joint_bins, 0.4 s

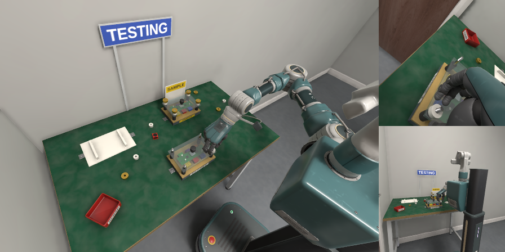R joints 94 49 -95 130 93 -50 -3, 366 10 865, 0 0 -100, 11 99 0, 31, tips 14 22 125, 24 69 126, 6 68 126, -10 42 58, -21 40 53. Torso joints 560. Base. Camera 212 425 1460, 39 -54 -75, -73 -68 12

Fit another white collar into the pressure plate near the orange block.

136 150 140 124 152 114 113 90 128 129 128 128 128 128 128 128 128 128 126 131 127 128 129 128 128 128 128
